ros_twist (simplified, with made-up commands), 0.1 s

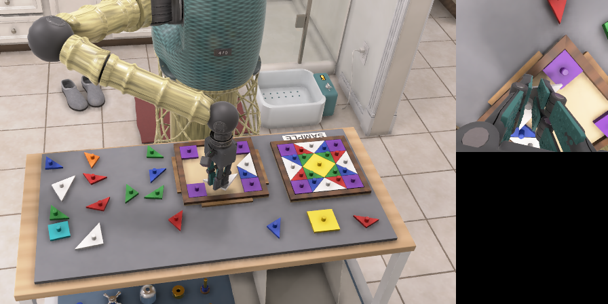R 672 -91 928, 1 0 -100, -87 -49 -1, 12. Base. Camera 1800 -342 2124, -71 17 -68, 18 98 6

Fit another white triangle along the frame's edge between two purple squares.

twist: {linear: {x: -0.243, y: 0.011, z: -0.001}, angular: {x: 0.00, y: 0.04, z: -0.11}}
gripper: {position: 0.000}
cmd_vel: {linear: {x: 0.000, y: 0.000}, angular: {z: 0.00}}
